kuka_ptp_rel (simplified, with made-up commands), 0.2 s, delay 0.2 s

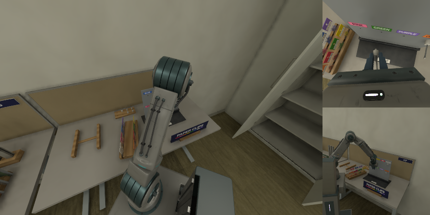R joints 103 27 15 112 35 35 -88, 154 -507 212, 44 -19 -88, -48 -88 -5, 14. Torso joints 610. Base. Head -69 43. Camera -47 72 787, 26 -69 -68, -94 -35 0

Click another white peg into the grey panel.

PTP_REL {A1 3.60, A2 5.14, A3 2.01, A4 -3.15, A5 5.64, A6 -0.40, A7 -1.51}
GRIP(7.4)
